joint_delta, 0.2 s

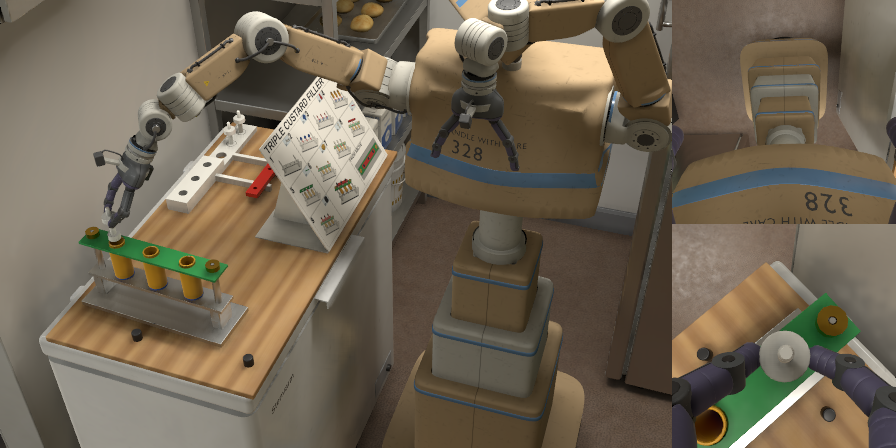R joints -36 140 -23 70 -14 24 -102, 449 -733 252, 38 -40 -83, -71 -70 1, 25, tips 0 -21 146, 0 21 146. L joints 167 -14 -126 77 -28 83 -63, 284 -9 434, 0 0 -100, 0 -100 0, 126, tips 0 75 146, 0 -74 147. Torso joints 542. Base. Camera 1638 288 1390, -72 -31 -63, -36 93 -5

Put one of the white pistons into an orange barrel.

R503498506511490489495485t500514495i500481493 L500500500500500499500500 B500500500
